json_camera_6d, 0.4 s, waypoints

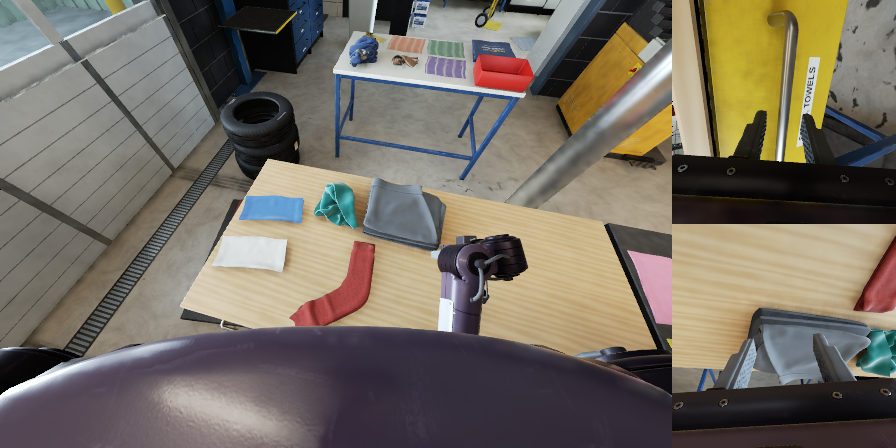R 310 85 633, 0 13 99, -100 0 0, 60. L -297 391 772, 23 -45 87, -13 87 48, 36. Base. Head 0 58. Camera 1574, 0 -53 -85
{"right": {"position": [0.310, 0.085, 0.633], "rotation": [0.001, 0.992, -0.126, -1.000, 0.001, 0.000], "gripper": 0.060}, "left": {"position": [-0.297, 0.391, 0.772], "rotation": [0.966, 0.219, -0.139, -0.127, 0.868, 0.480], "gripper": 0.036}, "base": [0.000, 0.000, 0.000], "head": [0.001, 1.011]}

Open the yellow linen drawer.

{"right": {"position": [0.310, 0.085, 0.633], "rotation": [0.001, 0.992, -0.126, -1.000, 0.001, 0.000], "gripper": 0.060}, "left": {"position": [-0.295, 0.385, 0.780], "rotation": [0.966, 0.218, -0.139, -0.128, 0.870, 0.477], "gripper": 0.036}, "base": [0.000, 0.000, 0.000], "head": [0.001, 1.011]}
